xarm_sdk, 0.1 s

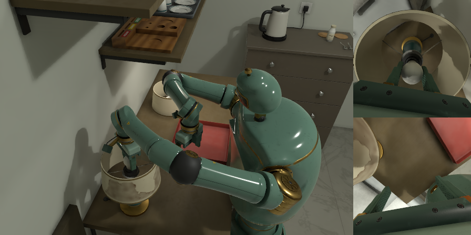R 340 -40 255, -1 0 -100, -69 -73 1, 110. L 566 11 259, 0 0 -100, 52 -85 0, 43. Base. Camera 450 787 1083, -6 -78 -62, -100 6 1
right.set_servo_cartesian([340.0, -39.7, 255.3, 179.4, 0.3, -43.5])
right.set_gripper_position(850)
left.set_servo_cartesian([566.2, 10.7, 259.5, 179.9, 0.1, 31.6])
left.set_gripper_position(335)
base.move(0.0, 0.0, 0.0)

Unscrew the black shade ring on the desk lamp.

right.set_servo_cartesian([339.7, -39.4, 255.3, 179.4, 0.3, -43.5])
left.set_servo_cartesian([566.6, 10.3, 261.6, 179.9, 0.2, 31.8])
left.set_gripper_position(277)
base.move(0.2, 0.2, 0.0)
